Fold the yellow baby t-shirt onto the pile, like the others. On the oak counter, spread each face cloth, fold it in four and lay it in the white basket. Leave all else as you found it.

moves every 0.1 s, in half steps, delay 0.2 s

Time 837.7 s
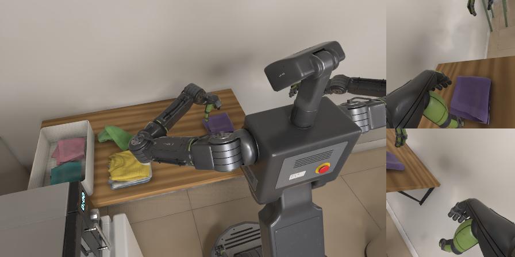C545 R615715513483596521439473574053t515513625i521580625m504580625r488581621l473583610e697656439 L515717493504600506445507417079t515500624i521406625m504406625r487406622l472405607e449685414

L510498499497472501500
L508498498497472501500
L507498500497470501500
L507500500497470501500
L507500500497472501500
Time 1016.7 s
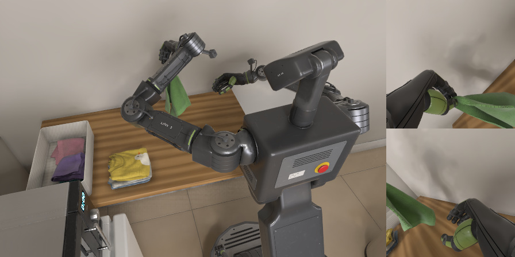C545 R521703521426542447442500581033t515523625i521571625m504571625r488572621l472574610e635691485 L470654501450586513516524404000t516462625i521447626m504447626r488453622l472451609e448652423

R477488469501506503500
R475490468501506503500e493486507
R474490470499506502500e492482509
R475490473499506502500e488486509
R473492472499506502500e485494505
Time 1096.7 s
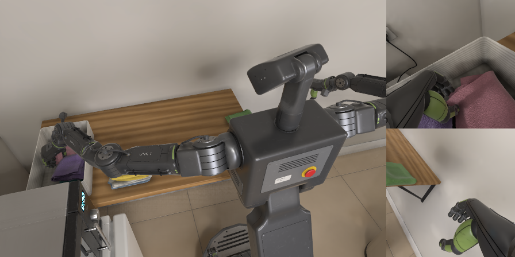C545 R621714515484597518436476573053t515513625i521581625m504580625r488581622l472583610e687652430 L345733445499598521597496523030t515476624i521430625m504431625r487432621l472431609e429674391

L498498496503498499500
L498498496503500499500
L498498499504500500500
L498498496504500500500
L498498496504500498500
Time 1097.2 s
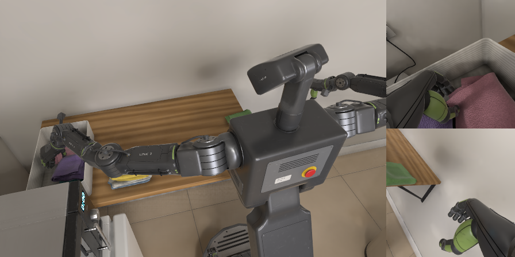C545 R622714515484597518436476573053t515513625i521581625m504580625r488581622l472583610e687652430 L344733444500597524597495524032t515477624i521430625m504430625r488430621l473427609e429674391

L499498497503500499500
hold
L501496498
L501496498
hold
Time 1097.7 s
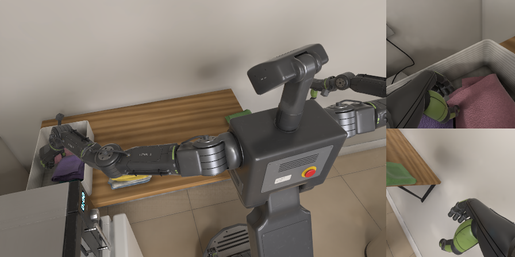C545 R622714515484597518436476573053t515513625i521581625m504580625r488581622l472583610e687652430 L344733444500596526597494523032t515476624i521430625m504430625r488430621l473427609e429674391

hold
L500500504
L496500510498500499500
L498498508
hold
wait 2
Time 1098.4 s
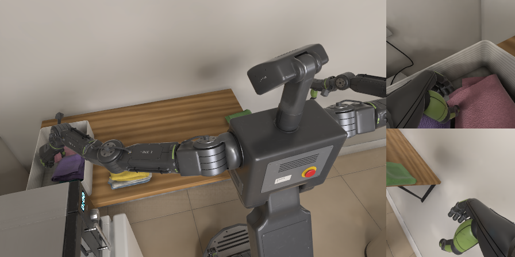C545 R621714515484597518436476573053t515513625i521581625m504580625r488581622l472583610e687652430 L343733446501597526597493523032t515476624i521430625m504430625r488430621l473427609e430674396

hold
hold
L503502499
L503506499
hold
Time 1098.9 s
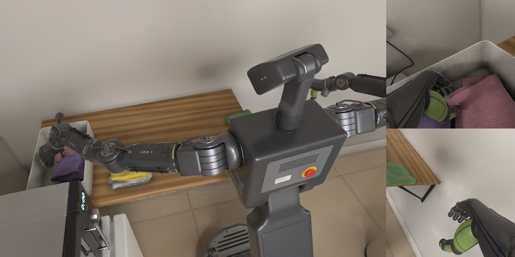C545 R622714515484597518436476573053t515513625i521581625m504580625r488581622l472583610e687652430 L343733446500597525597493524032t515476624i521430625m504430625r488430621l473427609e430674396

L501500498
hold
hold
L501500498
L501502498
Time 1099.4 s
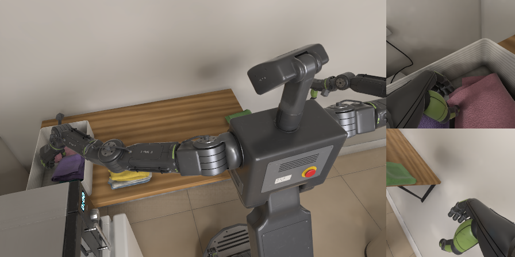C545 R622714515484597518436476573053t515513625i521581625m504580625r488581622l472583610e687652430 L343734446501597526597493524032t515476624i521430625m504430625r488430621l473427609e430675396

hold
Lt499500500m500500501
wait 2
L506500499t500495500i500505500m500505500r500505500l500505500
L507502500
L507502500t500496500i500505500m500505500r500505500l500505500
L507500500498500499500t500496500i500505500m500505500r500505500l500505500
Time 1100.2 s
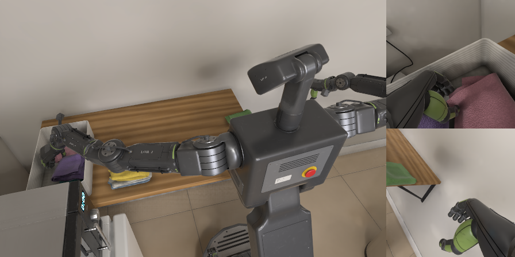C545 R622714515484597518436476573053t515513625i521581625m504580625r488581622l472583610e687652430 L343734446500597526597493524031t515476624i521430625m504431625r488430621l473427609e430675396

L507500500t500496500i500505500m500505500r500505500l500505500
L507500500t499496500i500506500m500505500r500505500l500505500
L506500499t499496500i500506500m500505500r500505500l500505500
L506500499t499496500i500506500m500505500r500505500l500505500
L506500499t499495500i500506500m500506500r500505500l500505500
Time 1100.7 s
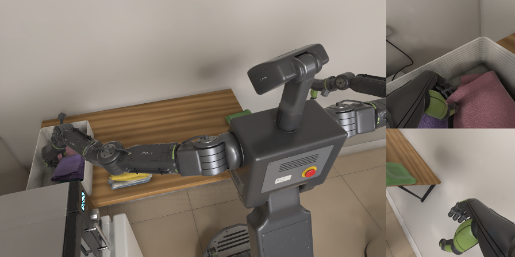C545 R622714515484597518436476573053t515513625i521581625m504580625r488581622l472583610e687652430 L345734446501597525597493524014t516469624i521439626m504440625r488439622l472437609e430675394

Lt499495500i500507500m500505500r500505500l500505500
L503502499t499494500i500507499m500506500r500505500l500505500
Lt499493499i500508498m500506499r500505500l500505500
Lt499496499i500505498m500507499r500505500l500505500
Lt500491498i499507498m500503499r500504500l500505500
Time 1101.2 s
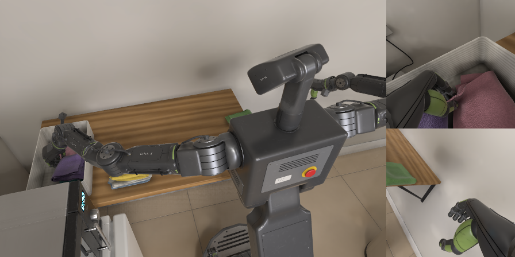C545 R622714515484597518436476573053t515513625i521581625m504580625r488581622l472583610e687652430 L345734446501597525597493524005t516466625i521446627m504446626r488446622l472444609e429675393

L503502499t500483495i499510497m500504498r500503500
Lt501476492i499512496m501505497
Lt501476492i498513495l501500500
Li498513495m501506497
hold
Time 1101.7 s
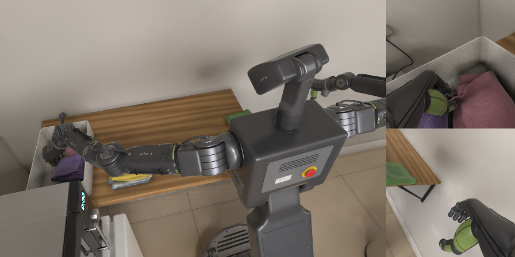C545 R622714515484597518436476573053t515513625i521581625m504580625r488581622l472583610e687652430 L346734446501597525597493524001t516465626i522449626m504449626r488453622l472451609e429675393

hold
L501494498499502502500
L501486498498502503500t501476492
L500482500498502503500
L500480500498500503500m500507496e499488494
L500480500499500506500t501476491i497514494e496486495
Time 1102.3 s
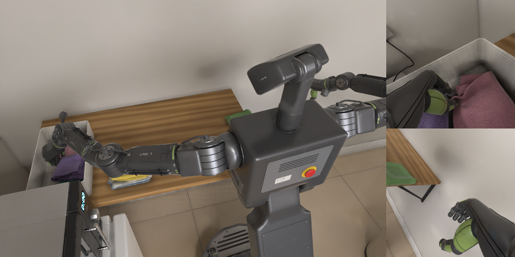C545 R621714515484597518436476573053t515513625i521581625m504580625r488581622l472583610e687652430 L346733447500597524597495523000t516464626i523449626m504449626r488453622l473451609e429674392

L499480502499502506500
L498482503498504503500
L496482502495506504500
L494484506496508507500
L495486509496508507500
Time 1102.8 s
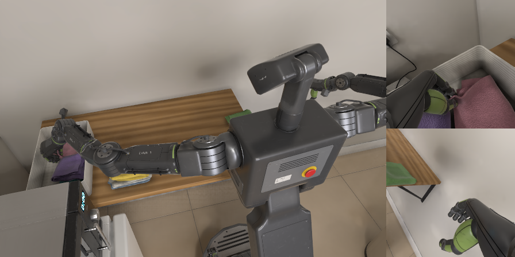C545 R622714515484597518436476573053t515513625i521581625m504580625r488581622l472583610e687652430 L345728447496598522598499521000t515463626i523448626m503449626r488453622l473451609e428672391

L494486510497508505500
L493488512497508505500
L494494510496508507500
L493498512498510508500
L493500512498512508500
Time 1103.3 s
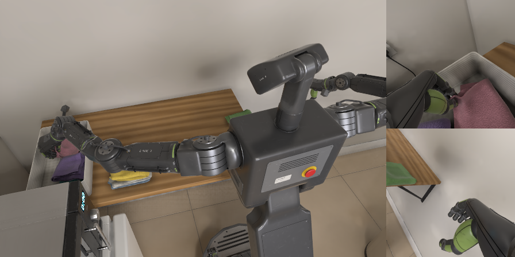C545 R622714515484597518436476573053t515513625i521581625m504580625r488581622l472583610e687652430 L342725450492598518599505513000t516463626i523448626m503449626r488453622l473451609e429671394

L493500512498512508500
hold
hold
hold
L501496503501502503500
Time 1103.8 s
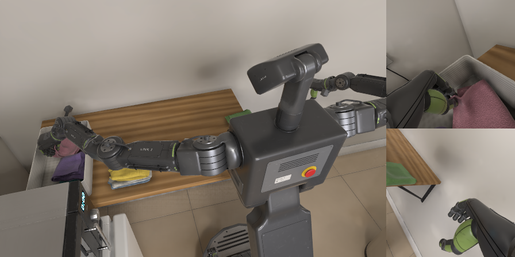C545 R622714515484597518436476573053t515513625i521581625m504580625r488581622l472583610e687652430 L340726453488598517599511505000t516463626i523448626m503449626r488453622l473451609e430672397

L499496509501504503500
L500498512502504504500
L501496510502504504500
L500498507502504504500
L499498509
L499500509502504501500
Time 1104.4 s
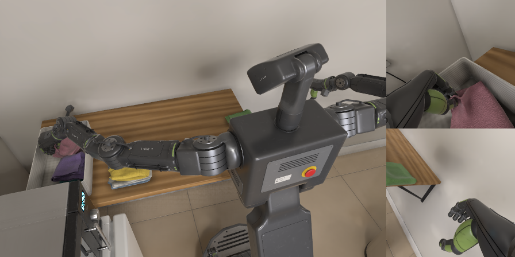C545 R622714515484597518436476573053t515513625i521581625m504580625r488581622l472583610e687652430 L340726455486597518599514502000t516463626i523448626m503449626r488453622l473451609e430672398

L501502510503504502500
L500504507502504504500
L501506506
hold
L502498501
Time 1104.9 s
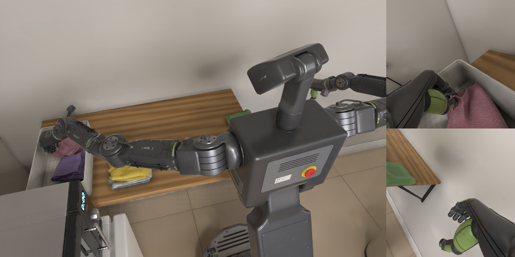C545 R622714515484597518436476573053t515513625i521581625m504580625r488581622l472583610e687652430 L339727458485597521599516498000t516463626i523448626m503449626r488453622l473451609e431673401

hold
hold
L505498491498498499500
L508498486498496496500
L509498482498494496500
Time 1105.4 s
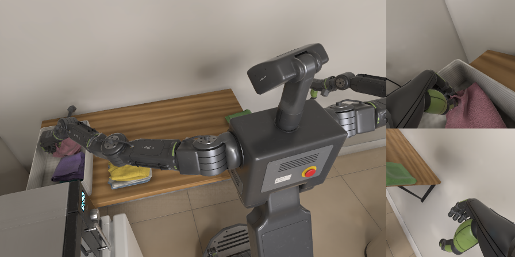C545 R622714515484597518436476573053t515513625i521581625m504580625r488581622l472583610e687652430 L339727459485597521599516498000t516463626i523448626m503449626r488453622l473451609e431674402

L508498484498492496500
L509498485498492496500
L511498486498494496500
L509498485498492496500
L509498485498490496500
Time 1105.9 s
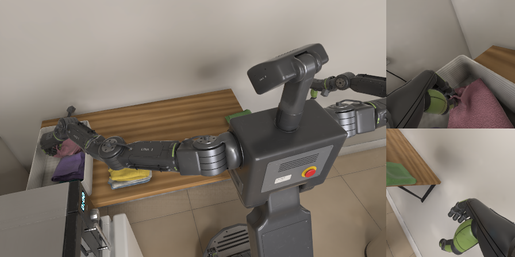C545 R622714515484597518436476573053t515513625i521581625m504580625r488581622l472583610e687651430 L341728455487598518599513504000t516463626i523448626m503449626r488453622l473451609e430673398

L513498487498490496500
L511498486498488496500
L511498486499488497500
L513496487499488497500
L513496487498488496500
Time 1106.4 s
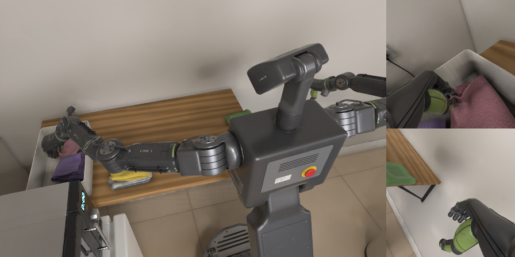C545 R622714515484597518436476573053t515513625i521581625m504580625r488581622l472583610e687652430 L344728451489598514599509513000t516463626i523448626m503449626r488453622l473451609e429673395

L513498487498488496500
L513498487497490498500
L513496487498490499500
L513496487499488497500
L513496487499490497500
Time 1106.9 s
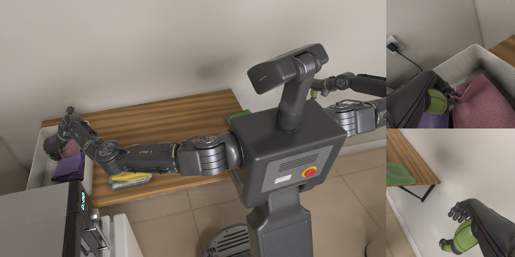C545 R622714515484597518436476573053t515513625i521581625m504580625r488581622l472583610e687652430 L347728448490599511597507523000t515463625i523448626m503449626r488453622l473451609e429673392

L510496492499494497500
hold
hold
hold
L501488503500500504500
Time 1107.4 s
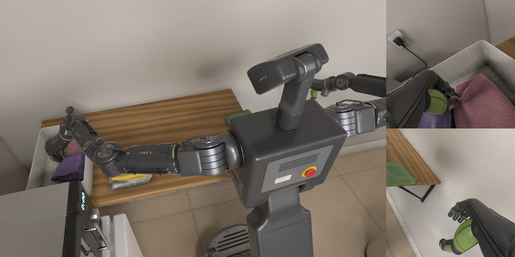C545 R622714515484597518436476573053t515513625i521581625m504580625r488581622l472583610e687652430 L349728446491599510595505530000t515463625i523448626m503449626r488453622l473451609e429672391

L500478504500502507500
L497476505500502507500
L497476505501502506500
L498478508501502506500
L498478508500500507500
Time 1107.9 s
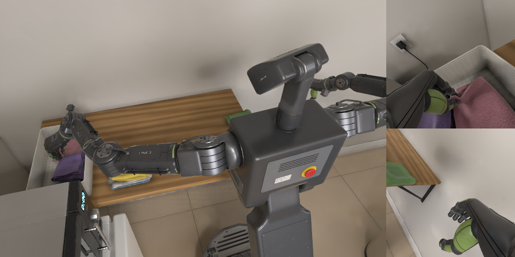C545 R622714515484597518436476573053t515513625i521581625m504580625r488581622l472583610e687652430 L348725447488599510595509529000t515463625i523448626m503449626r488453622l473451609e428671390

L498480511500500507500
L496480510502502508500
L496480510502502508500
L496482510503502507500
L497482512503502507500
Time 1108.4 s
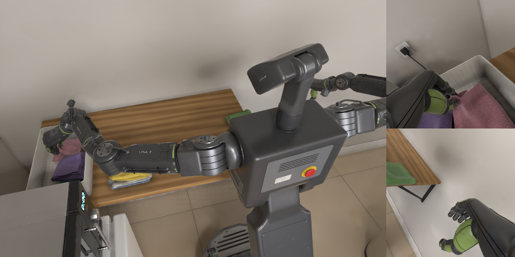C545 R622714515484597518436476573053t515513625i521581625m504580625r488581622l472583610e687652430 L347720450482598511595515528000t515463625i523448626m503449626r488453622l473451609e428671391

L496482514500502507500
L495484516500502507500
L497486517503502507500
L495488516503502507500
L494490517502502508500
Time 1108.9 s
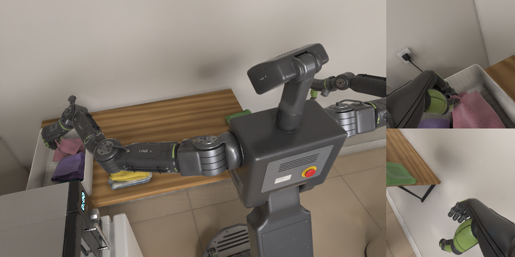C545 R622714515484597518436476573053t515513625i521581625m504580625r488581622l472583610e687652430 L345716453476596513594520527000t515463625i523448626m503449626r488453622l473451609e429670393

L494492522
L493494524501500506500
L493494519503500507500
L497496512503500507500
L499498502502500501500
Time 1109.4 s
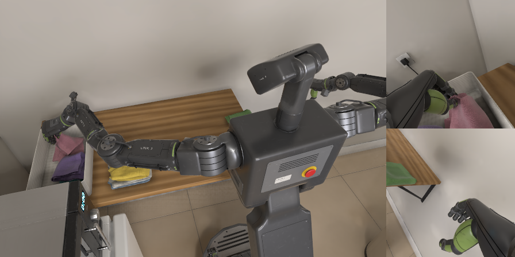C545 R622714515484597518436476573053t515513625i521581625m504580625r488581622l472583610e687652430 L343713460470594515593525526000t515463625i523448626m503449626r488453622l473451609e430671399

L501504491500500496500
L502510485500500493500
L504516482498500492500
L504518482498498492500
L505516484498498492500
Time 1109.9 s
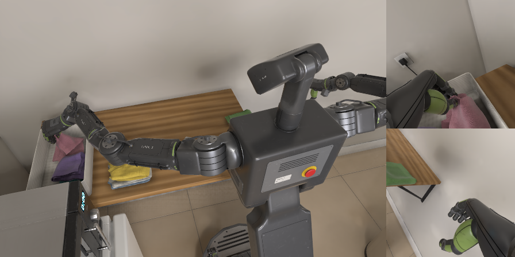C545 R622714515484597518436476573053t515513625i521581625m504580625r488581622l472583610e687651430 L342715460471594516593524526000t515463625i523448626m503449626r488453622l473451609e430671401

L507516485498500492500e498496496
L505514484497500493500
L502512485497500493500
L504516486498500492500
L505516489500498493500
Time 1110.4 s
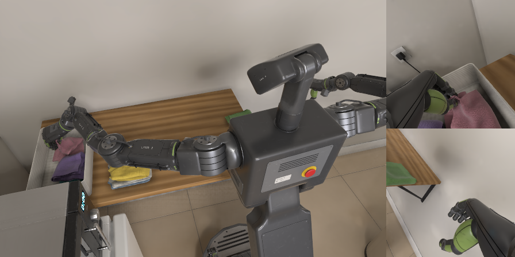C545 R622714515484597518436476573053t515513625i521581625m504580625r488581622l472583610e687652430 L343720456478597513595518526000t515463625i523448626m503449626r488453622l473451609e430671399

L505516489500498493500
L503516488498500492500
L502516489500500493500
L502516489500500493500
L502516489499500494500
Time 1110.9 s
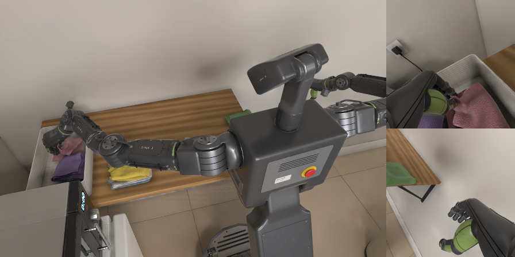C545 R622714515484597518436476573053t515513625i521581625m504580625r488581622l472583610e687652430 L344725453485598512596511527000t515463625i523448626m503449626r488453622l473451609e431672400

L501510494499500497500
hold
hold
L503496499
hold
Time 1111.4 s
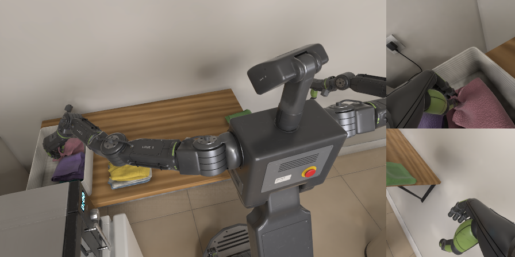C545 R622714515484597518436476573053t515513625i521581625m504580625r488581622l472583610e687652430 L344729451489599511596507527000t515463625i523448626m503449626r488453622l473451609e431673402

L501498498
L499504497499500497500
L497510498500500493500
L497514498500500493500
L499514497501500494500
L502508497
L502504497498500499500
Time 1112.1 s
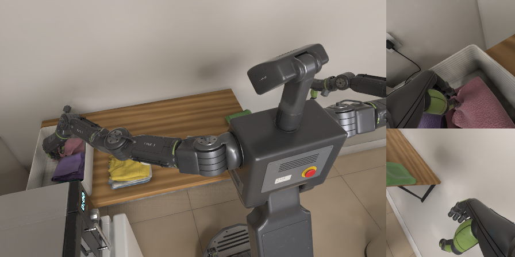C545 R622714515484597518436476573053t515513625i521581625m504580625r488581622l472583610e687652430 L344731451493599511596504527000t515463625i523448626m503449626r488453622l473451609e434673409

hold
hold
Lt502478492m501507497
L500502496t501487495i498506497m501500498r499493501l498494501
L499502494499500502500t500504498i499491500m500488500r499484501l498483501
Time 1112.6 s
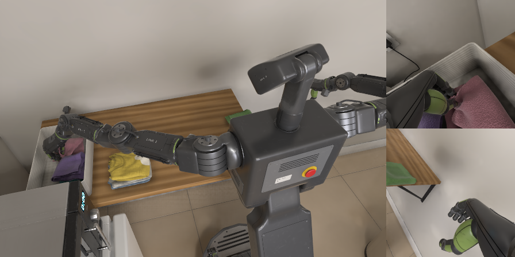C545 R622714515484597518436476573053t515513625i521581625m504580625r488581622l472583610e687652430 L344732451495599511596502527000t515463625i523448626m503449626r488453622l473451609e435671414

Lt500515499i499482500m500484500r499477500l500477500
Lt500518499i499481499m500481499r500485499l501483499
Lt500518500i499486499r501491499
Lt499514500i500494499r501494500l501495499
Lt499511500i500499500m500499500r501496500
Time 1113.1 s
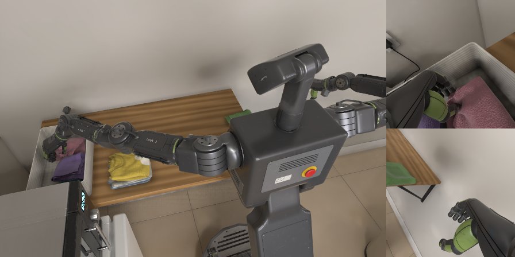C545 R622714515484597518436476573053t515513625i521581625m504580625r488581622l472583610e687652430 L343732451494599511596503526029t515474623i521430626m504430625r487431622l472428609e435672413

Lt499508501
hold
Lt500503501
Lt500501501
L501498498t500500501
L501490498499502502500t500499501
L501478498499506502500
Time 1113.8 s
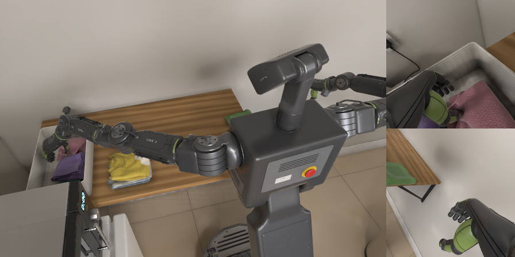C545 R622714515484597518436476573053t515513625i521581625m504580625r488581622l472583610e687652430 L343732451494599511596503526042t515484624i521427625m504427625r488427622l473424609e435672413

L504474498502508501500t500499500
L506472499502508501500t500498500
L508474498500510500500t500497499
L509474501499512497500
L512476503498516496500t500498500
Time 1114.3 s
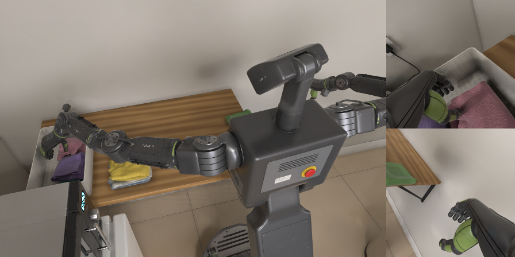C545 R621714515484597518436476573053t515513625i521581625m504580625r488581622l472583610e687652430 L344727451494599511598503521040t515482625i521427625m504427625r488427622l473424609e431672403

L515476502498518496500
L518478502499518497500
L520478503500516496500
L523480505499518494500
L522482506498518496500
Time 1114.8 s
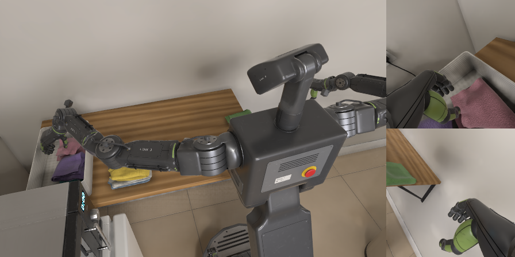C545 R622714515484597518436476573053t515513625i521581625m504580625r488581622l472583610e687652430 L347722452498599510600501509037t515480625i521427625m504427625r488427622l473424609e429670395

L515490502
L507496500
hold
hold
L510502504499508497500t500501500i500499500m500499501r500499500l500499500
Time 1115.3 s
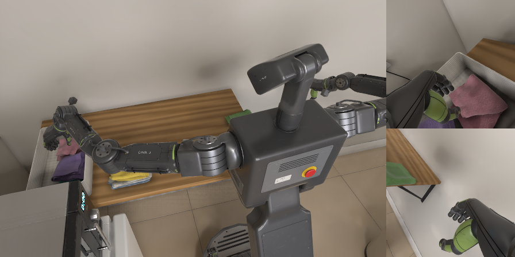C545 R622714515484597518436476573053t515513625i521581625m504580625r488581622l472583610e687652430 L351718453502600509600498496037t515479625i521427625m504427625r488427622l473424609e428669391

L520508510496516495500
L522512511495518497500m500499500
L520514510495518497500
L516516508495518497500
L513518506497516498500
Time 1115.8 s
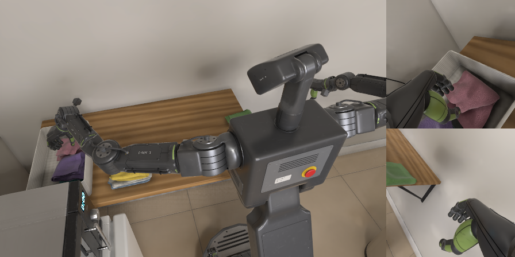C545 R622714515484597518436476573053t515513625i521581625m504580625r488581622l472583610e687652430 L354721455505600506599496487039t515480625i521426625m504426626r488426622l473424609e428670391

L510518504497512498500
L508520502496508500500
L507522504496506502500
L506522501497506505500
L506522499
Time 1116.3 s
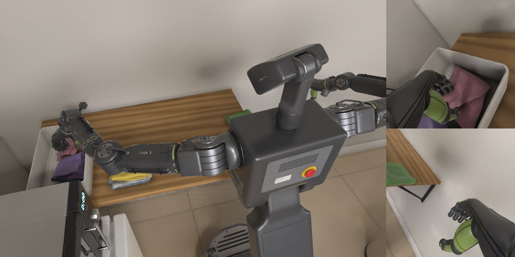C545 R622714515484597518436476573053t515513625i521581625m504580625r488581622l472583610e687652430 L358727457507600500596493474039t515480625i521426625m504426625r488426622l473423609e429672392

L503520499500500504500
L501514498501500503500
hold
hold
hold
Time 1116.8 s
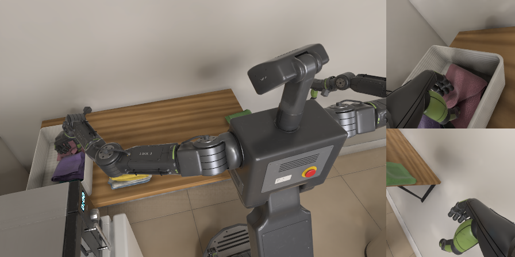C545 R622714515484597518436476573053t515513625i521581625m504580625r488581622l472583610e687652430 L358732457504600500596496472039t515480625i521426625m504426625r488426622l473423609e429674392

L501502498501500503500t500494499i500505500m500504500r500505500l500506500
L501500498501500506500
L499502497501500506500t500495500m500504500r500505500l500506500e499494490
L499502497501500506500t500497500i500505500m500504500r500505500l500505500
L498502499503500507500t500497500i500505500m500504500r500505500l500505500
L498502499503500507500t500497500i500505500m500504501r500505500l500505500
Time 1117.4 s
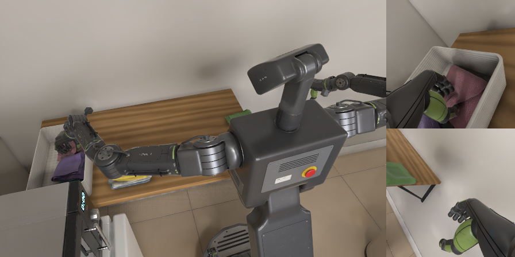C545 R622714515484597518436476573053t515513625i521581625m504580625r488581622l472583610e687652430 L357732457500600500596500472030t515475624i521430625m504430625r488431622l472429609e429673390

L498502499t500497500i500505500m500504501r500505500l500504500
L498502499t500497500i500505500m500504500r500505500l500504500
L496502500t500496500i500505500m500505500r500506500l500504500
Li500506500m500505500r500506500l500504500
L498500499t500496500i500506500m500505500r500506500l500504500
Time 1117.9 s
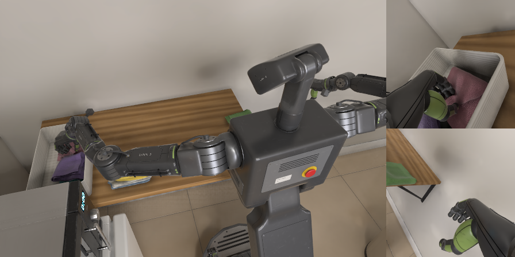C545 R622714515484597518436476573053t515513625i521581625m504580625r488581622l472583610e687652430 L356732457495600502596505471020t515471624i521436626m504436625r488438622l472436609e429673389

L497500498t500496500i500506500m500505500r500506500l500504500
L498502499t500496500i500507499m500505500r500506499l500504500
Lt500495500i500507499m500505500r500506499l500504500
L501502498t500494500i500507499m500506500r500506500l500504500
Lt500493499i500506499m500506499l500505500
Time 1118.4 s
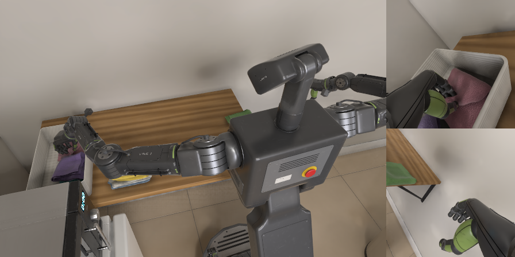C545 R622714515484597518436476573053t515513625i521581625m504580625r488581622l472583610e687652430 L355732458495600502596505471008t515467625i521444626m504443625r488448622l472443609e429674390

Lt499492499i500506499m500507499r500502500l501505500
Lt499496499i500503499m501507499
Lt500488496i499505498m501503498
Lt501480494i499509497m501505497l500501500
Lt501475492i499512496m501506497
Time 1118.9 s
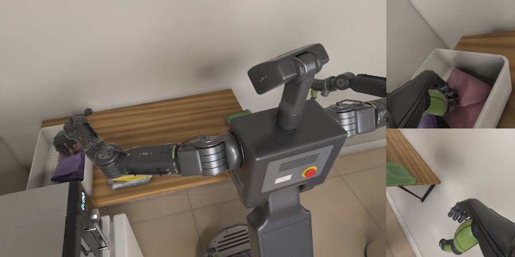C545 R622714515484597518436476573053t515513625i521581625m504580625r488581622l472583610e687652430 L355732458495600502596505471003t516467626i521449626m503449627r488453622l473450609e429674390

hold
hold
L506494499499498497500t501475491i497512495m500508496
L508488498499496494500
L509486496499496494500
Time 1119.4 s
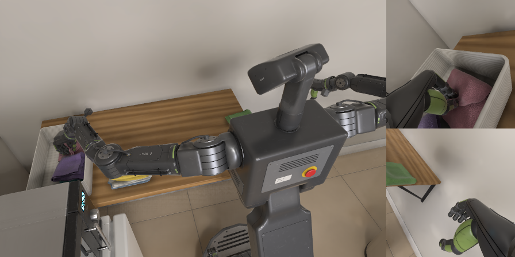C545 R622714515484597518436476573053t515513625i521581625m504580625r488581622l472583610e687652430 L355732457495600502596505472001t516465626i523449626m505448626r488453622l473451609e429674390

L509486496499496494500
L509488494500492493500
L511488493498486492500
L513490494498484492500
L515492495499482490500
